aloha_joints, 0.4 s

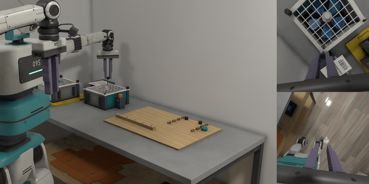R joints 137 44 -98 113 -50 100 -110, 329 -174 1189, 0 0 -100, 0 -100 0, 26. L joints 84 104 -79 30 -92 94 -129, 61 837 983, 1 -1 -100, -82 -58 0, 17. Torso joints 390. Base. Camera 1005 -1182 1521, -33 90 -27, 94 35 2
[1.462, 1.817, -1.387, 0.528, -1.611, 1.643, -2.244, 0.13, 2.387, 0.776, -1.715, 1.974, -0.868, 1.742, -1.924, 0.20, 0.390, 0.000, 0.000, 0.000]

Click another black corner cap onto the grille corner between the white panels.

[1.444, 1.777, -1.383, 0.424, -1.623, 1.624, -2.290, 0.00, 2.388, 0.776, -1.715, 1.974, -0.867, 1.743, -1.923, 0.20, 0.390, 0.000, 0.000, 0.000]
